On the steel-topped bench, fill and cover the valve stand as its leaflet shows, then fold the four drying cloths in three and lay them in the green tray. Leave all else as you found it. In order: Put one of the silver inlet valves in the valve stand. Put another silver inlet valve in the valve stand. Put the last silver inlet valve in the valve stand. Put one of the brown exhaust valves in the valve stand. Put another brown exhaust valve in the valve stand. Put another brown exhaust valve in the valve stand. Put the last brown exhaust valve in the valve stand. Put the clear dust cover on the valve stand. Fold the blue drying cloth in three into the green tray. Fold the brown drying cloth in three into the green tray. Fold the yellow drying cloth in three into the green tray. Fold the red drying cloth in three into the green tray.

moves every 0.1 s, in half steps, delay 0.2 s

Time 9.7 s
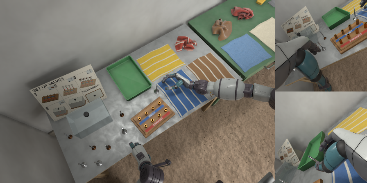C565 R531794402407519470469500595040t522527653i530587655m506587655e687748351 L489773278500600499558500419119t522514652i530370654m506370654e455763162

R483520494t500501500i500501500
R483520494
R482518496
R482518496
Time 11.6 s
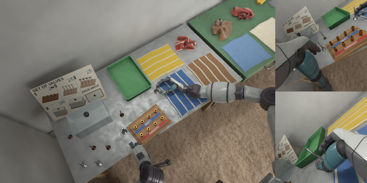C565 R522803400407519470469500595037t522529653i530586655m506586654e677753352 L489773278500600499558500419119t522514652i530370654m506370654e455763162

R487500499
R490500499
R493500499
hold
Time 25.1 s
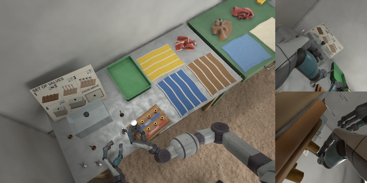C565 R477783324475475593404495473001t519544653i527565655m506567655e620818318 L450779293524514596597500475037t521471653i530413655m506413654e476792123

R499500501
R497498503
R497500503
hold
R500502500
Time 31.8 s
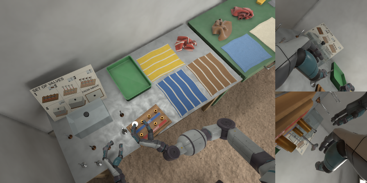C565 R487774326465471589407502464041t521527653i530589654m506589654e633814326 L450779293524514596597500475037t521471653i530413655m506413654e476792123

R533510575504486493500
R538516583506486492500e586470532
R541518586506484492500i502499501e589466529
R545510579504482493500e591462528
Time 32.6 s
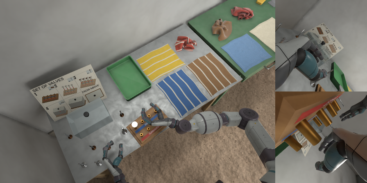C565 R502777355443471577418511443041t521527653i530588655m506589654e667800338 L450778293524514596597500475037t521471653i530413655m506413654e476792123

R572502558490476493500
R576498554489476492500
R581496546487478493500
R584492544487478493500
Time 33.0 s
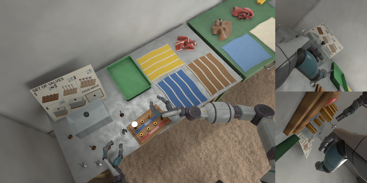C565 R516778366430479568429511430041t521527653i530588655m506589654e686790341 L450779293524514596597500475037t521471653i530413655m506413654e476792123

R585492537487478493500
R584486532487480493500
R584486527489482494500
R579484522489484494500
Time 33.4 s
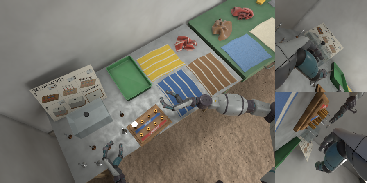C565 R532777374420488559440508420041t521527653i530588655m506589654e702779339 L450779293524514596597500475037t521471653i530413655m506413654e476792123

R574484517489484494500
R566482513490486496500
R561484510492488497500
R552486507492490497500
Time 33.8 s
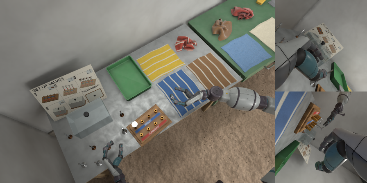C565 R547774377414495550450504414041t521527653i530588655m506589654e714771336 L450779293524514596597500475037t521471653i530413655m506413654e476792123

R542488506493492496500
R533490504494494497500
R523492503
R513496501499498499500
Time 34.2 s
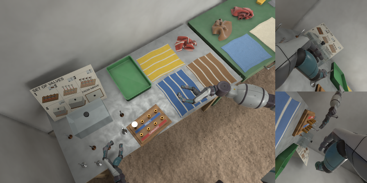C565 R557771378411500545455501411041t521527653i530588655m506589654e721766334 L450779293524514596597500475037t521471653i530413655m506413654e476792123

R504498501500498500500
hold
hold
hold
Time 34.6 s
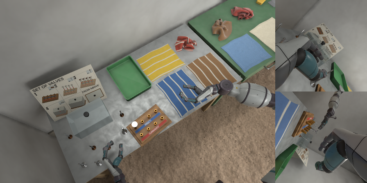C565 R558771378410500544456500410041t521527653i530588655m506589654e721765334 L450779293524514596597500475037t521471653i530413655m506413654e476792123

L500502500
L501508504
L503516511
L504528518
L506536523
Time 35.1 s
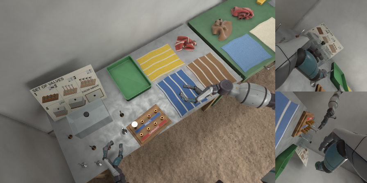C565 R558771378410500544456500410041t521527653i530588655m506589654e721765334 L450780293524514596597500475037t521471653i530413655m506413654e476794124

L506540525
L506540525
L506540525
L506540525501498499500e516540527
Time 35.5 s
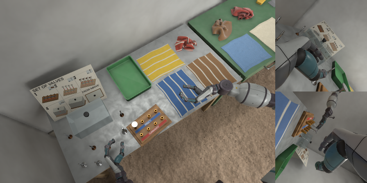C565 R558771378410500544456500410041t521527653i530588655m506589654e721765334 L451787298524514596597500475037t521471653i530413655m506413654e479802129

L506540525
L507540527
L507536530
L509534531
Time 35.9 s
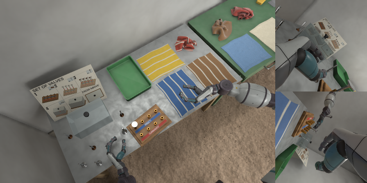C565 R558771378410500544456500410041t521527653i530588655m506589654e721765334 L452795303524513596597499476037t521471653i530413655m506413654e482810134

L510530535
L509526537
L510522535
L509520531
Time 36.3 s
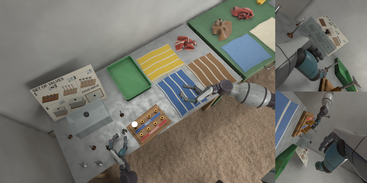C565 R558771378410500544456500410041t521527653i530588655m506589654e721765334 L454801310524513596597499476037t521471653i530413655m506413654e484817142

L506514525
L506512523
L504512516
L503508511
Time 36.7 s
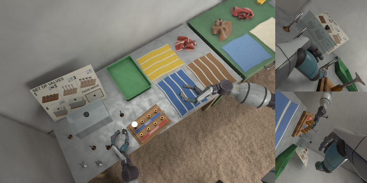C565 R558771378410500544456500410041t521527653i530588655m506589654e721765334 L455805316524513596597499476037t521471653i530413655m506413654e486821147

L501504504
L501500501
hold
hold
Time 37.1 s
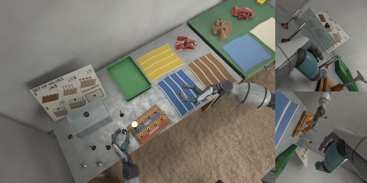C565 R558771378410500544456500410041t521527653i530588655m506589654e721765334 L456806318524513596597499476037t521471653i530413655m506413654e487822149

hold
Lt500496500i500504500m500503500
Lt500495500i500506500m500504500
Lt500495500
Lt500496500i500506500m500504500
Lt500496500i500506500m500504500
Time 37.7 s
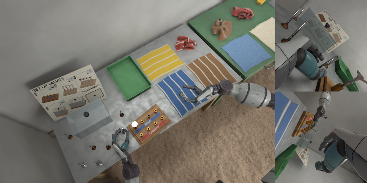C565 R558771378410500544456500410041t521527653i530588655m506589654e721765334 L456806318524513596597499476029t522467653i530418655m506417654e487822149

Li500506500m500504500
Lt500496500i500506500m500504500
Lt500496500i500506500m500504500
Lt500496500i500506500m500504500
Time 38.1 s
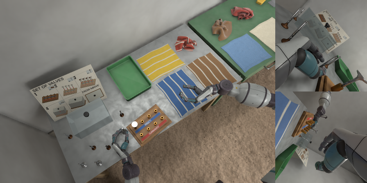C565 R558771378410500544456500410041t521527653i530588655m506589654e721765334 L456806318524513596597499476019t522463653i530425655m506421654e487822149

Lt500496500i500506499m500504500
Lt500496500i500506499m500504500
Lt499496500i500505500m500504500
Lt499496500i500504500m500504500
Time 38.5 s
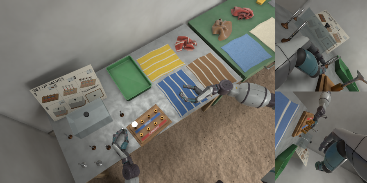C565 R558771378410500544456500410041t521527653i530588655m506589654e721765334 L456806318524513596597499476008t522458653i530432654m506426654e487822149

Lt499500500i500499500m500504500
Lm500504500
Lm500504500
Lt500501500m500504500
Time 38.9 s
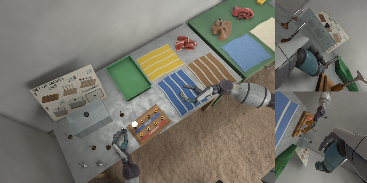C565 R558771378410500544456500410041t521527653i530588655m506589654e721765334 L456806318524513596597499476005t521457653i530433655m506431654e487822149

Lt501494499i500504499m500500499
Lt502485496i500510497m500502499
Lt500496500i500503500m500502500
Lt500497499i500501499m500502500
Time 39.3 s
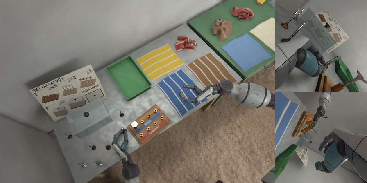C565 R558771378410500544456500410041t521527653i530588655m506589654e721765334 L456806318524513596597499476000t522453653i530435654m506433653e487822149

Lt500497499i500502499m500502500
Lt501494498i500504498m500502499
hold
Lt501499500i499500500m500497501
Lt500507501i500492501m500490501
Lt500512501i500488501m500486501
Li500488501m500488501
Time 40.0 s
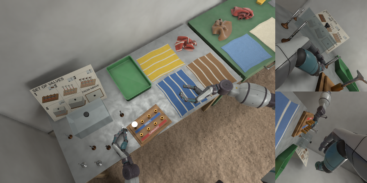C565 R558771378410500544456500410041t521527653i530588655m506589654e721765334 L456806318524513596597499476000t521451652i530435654m506435654e487822149

Li500492500
Lt500503500i500496500m500497500
hold
hold
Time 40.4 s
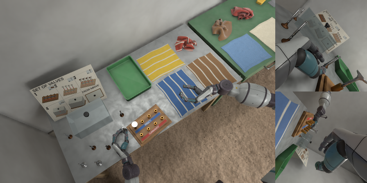C565 R558771378410500544456500410041t521527653i530588655m506589654e721765334 L456806318524513596597499476019t521462653i530423655m506422655e487822149

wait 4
L500500503
hold
L501502504
L503502506
L503500508e499500507
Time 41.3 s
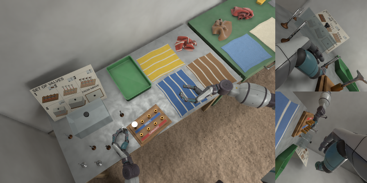C565 R558771378410500544456500410041t521527653i530588655m506589654e721765334 L456806318524513596597499476021t521463653i530422655m506421654e487822149

Re499508499 L503500508e496498507
L501500507
L503502506
hold
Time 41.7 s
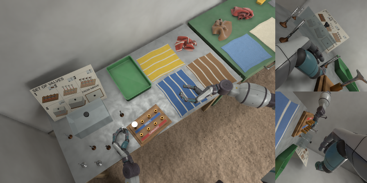C565 R558771378410500544456500410041t521527653i530588655m506589654e721766333 L457806320524513596597499476021t521463653i530422655m506421654e487822151

L501502501
hold
Lt500498500i500502500m500501500
Lt500495500i500505500m500505500
hold
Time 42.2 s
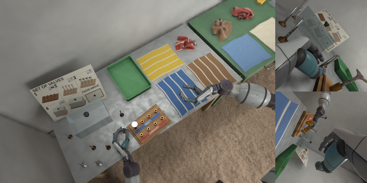C565 R558771378410500544456500410041t521527653i530588655m506589654e721766333 L457806320524513596597499476020t521462653i530422655m506421654e487823151

Lt500496500i500505500m500505500
Lt500496500i500505500m500505500
Li500505500m500505500
Lt500496500i500506500m500505500
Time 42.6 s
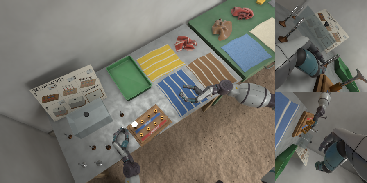C565 R558771378410500544456500410041t521527653i530588655m506589654e721766333 L457806320524513596597499476009t522457653i530428655m506427654e487823151

Lt500501500i500506500m500505500
Lt500493498i500505498m500502499
Lt502483494i499509495m500504497
Lt503475490i499512493m500505496
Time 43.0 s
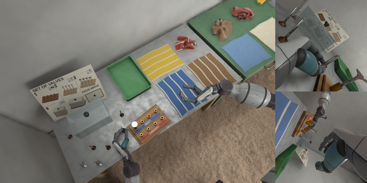C565 R558771378410500544456500410041t521527653i530588655m506589654e721766333 L457806320524513596597499476005t522457654i530433655m506432655e487823151

Lt502477491i499513494
Lt502478492i500514494m501506497
Lt502480493i500515494m501507497
hold
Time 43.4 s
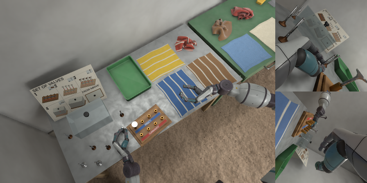C565 R558771378410500544456500410041t521527653i530588655m506589654e721766333 L457806320524513596597499476002t522453652i529431654m505431654e487823151

hold
L500486500
L500472500
L500452500
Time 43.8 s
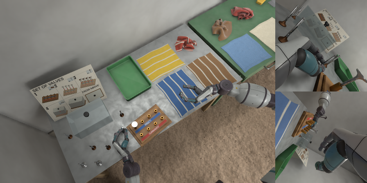C565 R558771378410500544456500410041t521527653i530588655m506589654e721766333 L457806320524513596597499476002t522454652i530432654m506431654e487822151

L503438500499502504500
L504422501496504516500e455444500
L506418503492506528500e445428499
L506426503489506537500e446424497
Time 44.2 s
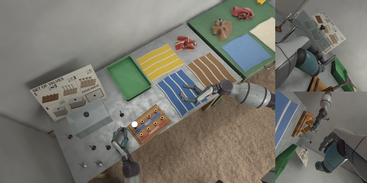C565 R558771378410500544456500410041t521527653i530588655m506589654e721766333 L457795321524515596597503475002t522454652i530432654m506431654e481816152

L506442503489508540500
L508450503487510541500
L508452503487510541500
L508452503487508541500
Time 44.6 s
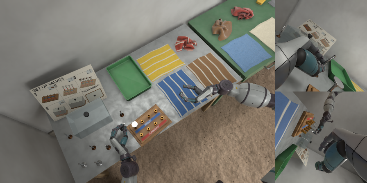C565 R558771378410500544456500410041t521527653i530588655m506589654e721766333 L459782321523529593591526469002t522454652i530432654m506431654e471802152

L508454503487508541500
L510454504487508541500
L513456504489508542500e470432501
L518464504489508542500e475440503
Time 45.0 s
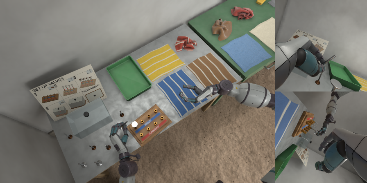C565 R558771378410500544456500410041t521527653i530588655m506589654e721766333 L460774322517543588579548461002t522454652i530432654m506431654e465789152

L521470504489508542500
L524476504489508542500
L524480504490508544500
L527482504492506542500
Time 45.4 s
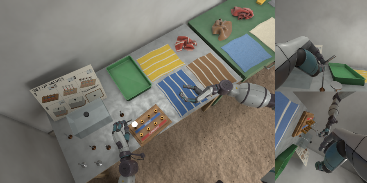C565 R558771378410500544456500410041t521527653i530588655m506589654e721766333 L464768323507554584559565453002t522454652i530432654m506431654e461779153

L527484504492506542500
L530484504490506541500
L528484506492506542500
L530484504492506542500
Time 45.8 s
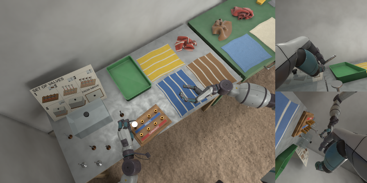C565 R558771378410500544456500410041t521527653i530588655m506589654e721766333 L468765323493559580536577446002t522454652i530432654m506431654e459774155

L528486506490506544500e489466509
L528490506492506542500e490466513
L530492507492506542500
L531498508493506544500
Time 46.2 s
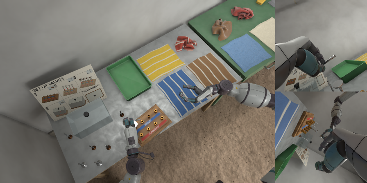C565 R558771378410500544456500410041t521527653i530588655m506589654e721766333 L473762324478560577509580441002t522454652i530432654m506431654e457769157

L530500510493504544500
L530504510494504542500
L530500510494504542500
L530502510496506544500
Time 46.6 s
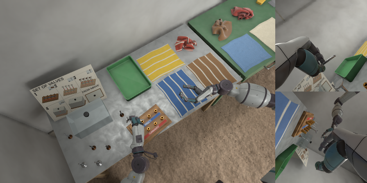C565 R558771378410500544456500410041t521527653i530588655m506589654e721766333 L479762326462554575483576437002t522454652i530432654m506431654e456767161

L530504510494506542500
L528504508494504542500e496486518
L527504510496504544500e497484523
L524510510496504544500e499490521
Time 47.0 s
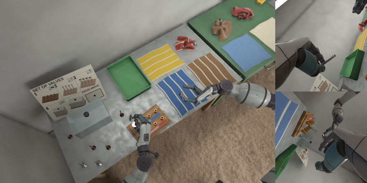C565 R558771378410500544456500410041t521527653i530588655m506589654e721766333 L484762328450543575460565435002t522454652i530432654m506431654e455765165

L520516508496502544500e499496518
L516520507497502542500e500502514
L513524507499502544500e501506513
L511528508499502544500e501504513
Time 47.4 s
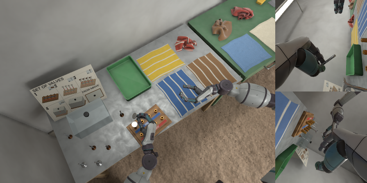C565 R558771378410500544456500410041t521527653i530588655m506589654e721766333 L488764330440528575441548435002t522454652i530432654m506431654e455764168

L510530507499502544500
L510530507499502544500
L510532507497502542500
L507532507497500540500
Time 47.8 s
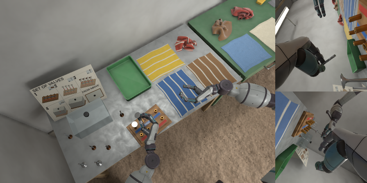C565 R558771378410500544456500410041t521527653i530588655m506589654e721766333 L490769331435509576428527436002t522454652i530432654m506431654e455766170

L504538507499500535500
L501542504499500530500
L500544503499500524500e503516503
L499536501500500517500e503514503
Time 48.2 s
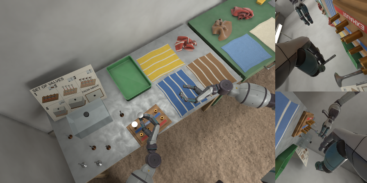C565 R558771378410500544456500410041t521527653i530588655m506589654e721766333 L491776333435493576424507436002t522454652i530432654m506431654e456769172

L500526503501502513500e503514500
L500516503e501508499
L500506500500500503500
hold
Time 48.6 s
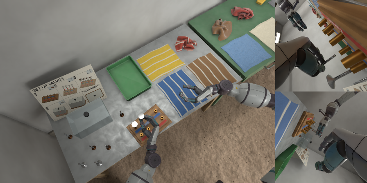C565 R558771378410500544456500410041t521527653i530588655m506589654e721766333 L491781333437487576423500436002t522454652i530432654m506431654e457771172

hold
hold
L499502501
L497506503501500501500t503479492i499514495
L499510504504500501500
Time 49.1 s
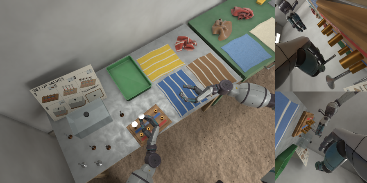C565 R558771378410500544456500410041t521527653i530588655m506589654e721766333 L491781333437487576423499436002t522454652i530432654m506431654e456771173

L499510504506500503500
L499508504
L499506501
L497506500
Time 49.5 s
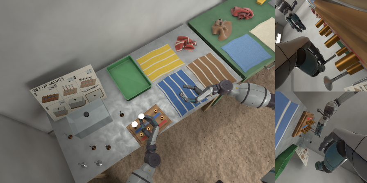C565 R558771378410500544456500410041t521527653i530588655m506589654e721766333 L490783334437484576423500436002t522453652i530431655m506431654e457774173

L499508499
L500510500
L500510500
L500510500
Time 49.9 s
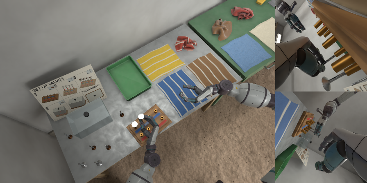C565 R558771378410500544456500410041t521527653i530588655m506589654e721766333 L490785334437484576423500436002t522453652i530431655m506431654e458776173

L500510500
L500510500
L500510500
L500510500
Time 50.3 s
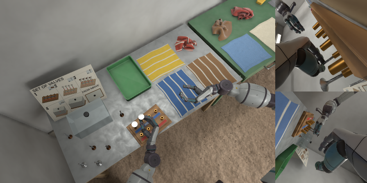C565 R558771378410500544456500410041t521527653i530588655m506589654e721766333 L490787334437484576423500436002t522454652i530432654m506431654e458777173

L500506500
L500504500
hold
hold
